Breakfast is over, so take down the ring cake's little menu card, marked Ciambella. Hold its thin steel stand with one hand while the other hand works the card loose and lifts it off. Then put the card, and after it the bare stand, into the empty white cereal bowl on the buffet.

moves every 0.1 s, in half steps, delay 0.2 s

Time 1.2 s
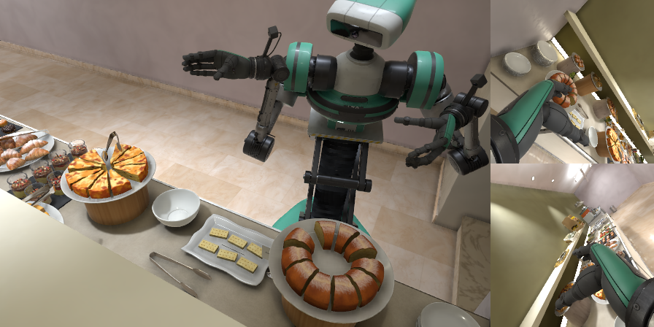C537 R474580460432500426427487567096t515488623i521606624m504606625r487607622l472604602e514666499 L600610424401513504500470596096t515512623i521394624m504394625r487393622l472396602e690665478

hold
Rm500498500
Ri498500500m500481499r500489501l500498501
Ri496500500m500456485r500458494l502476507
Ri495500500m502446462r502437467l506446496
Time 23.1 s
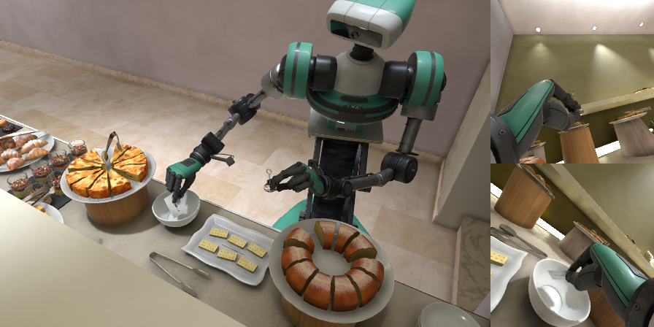C537 R447680443465582455449443436000t515540624i517549625m506546562r490543556l478542551e499664562 L519639414407514466508598520001t515467624i525452625m507450625r490457556l478458551e634674478

Rt500501500i500499500
Rt500499500i500501500
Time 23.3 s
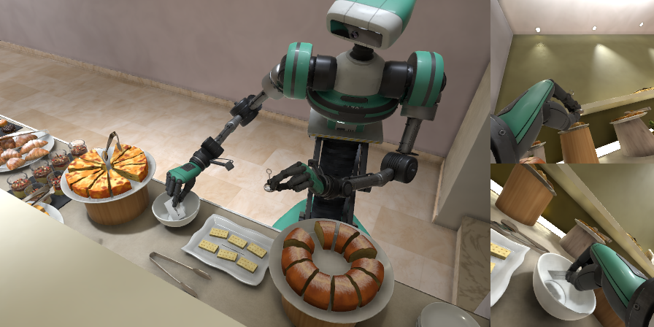C537 R447684443464582455449442436000t515540624i517549625m506546562r490543556l478542551e501665562 L519638414407514466508598520001t515467624i525452625m507450625r490457556l478458551e634674478

Rt500499500i500501500
Rt501498500i500501500
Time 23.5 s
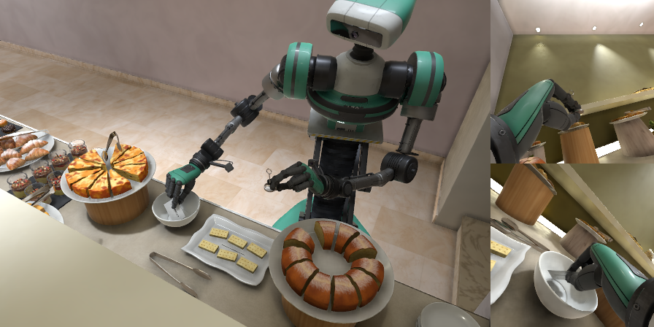C537 R447685443464582455449442436000t515539624i517550625m506546562r490543556l478542551e502666562 L519638414407514466508598520001t515467624i525452625m507450625r490457556l478458551e634674478

Rt501498500i500502500
Rt501492500i499511500m500499504r500499502l500499501
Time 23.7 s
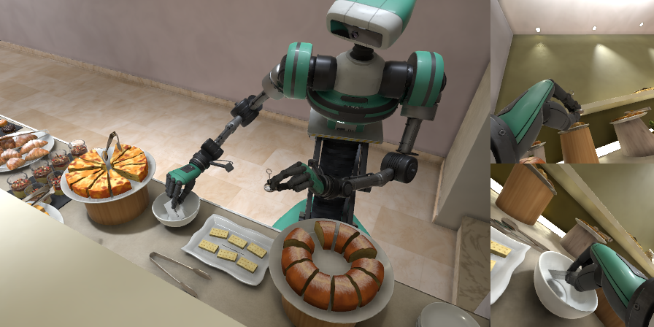C537 R447685443464582455449442436000t515538624i517551625m506546562r490543556l478542551e502666562 L519638414407514466508598520001t515467624i525452625m507450625r490457556l478458551e634674478

Rt500491500i498512500m500497505r500500504l501498505
Rt500494500m500499508r500499504l500499503
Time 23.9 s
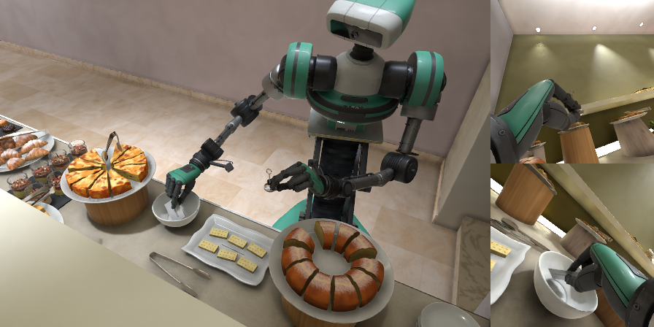C537 R447685443464582455449442436000t515536624i517552625m506545563r490543556l478542551e502666562 L519638414407514466508598520001t515467624i525452625m507450625r490457556l478458551e634674478

Ri499505500m500500504r500497504l501499505
Rm500501504r500498504l500500503
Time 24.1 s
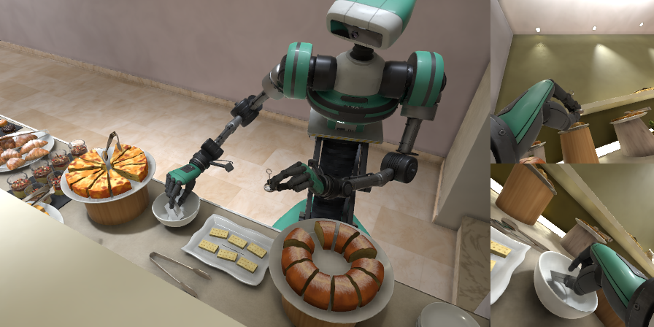C537 R447685443464582455449442436008t515530624i516561625m506543567r490542559l478541554e502666561 L519638414407514466508598520001t515467624i525452625m507450625r490457556l478458551e634674478

Rr500499505l500500502
Rm500500502l500500502
